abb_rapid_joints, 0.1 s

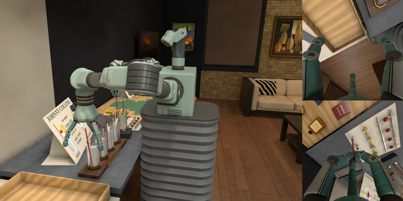R joints 102 53 -111 53 -109 102 27, 558 -531 204, 0 0 -100, -50 87 0, 1, tips 0 -6 146, 9 5 146, -8 4 147. L joints 1 110 0 124 -102 96 -87, 320 438 272, 0 0 -100, 0 -100 0, 142, tips 0 82 147, 71 -41 147, -71 -41 147. Torso joints 440. Base. Camera -93 1225 670, 20 -94 -26, -98 -21 1
T_ROB_R: MoveAbsJ [101.5,53.4,-111.3,53.4,-108.8,101.7,26.7], vmax, fine, tool0;
T_ROB_R: g_MoveTo 1.0;
T_ROB_R: Set_thumb [0.0,-5.9,146.3];
T_ROB_R: Set_index [9.3,5.2,146.4];
T_ROB_R: Set_middle [-7.9,4.1,146.6];
T_ROB_L: MoveAbsJ [1.3,109.6,-0.1,123.9,-102.0,96.2,-86.9], vmax, fine, tool0;
T_ROB_L: g_MoveTo 142.1;
T_ROB_L: Set_thumb [0.0,82.0,146.6];
T_ROB_L: Set_index [71.1,-41.0,146.5];
T_ROB_L: Set_middle [-71.1,-41.0,146.5];
Set_torso [439.8];
Set_base [0.0,0.0,0.0];

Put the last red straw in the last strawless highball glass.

T_ROB_R: MoveAbsJ [104.9,52.9,-112.4,52.8,-109.7,105.2,24.7], vmax, fine, tool0;
T_ROB_R: g_MoveTo 0.0;
T_ROB_R: Set_thumb [0.0,-0.5,143.6];
T_ROB_R: Set_index [2.5,2.1,142.6];
T_ROB_R: Set_middle [-0.9,0.3,142.9];
T_ROB_L: MoveAbsJ [1.4,109.5,-0.1,123.9,-102.0,96.2,-86.9], vmax, fine, tool0;
Set_base [0.1,0.0,0.0];
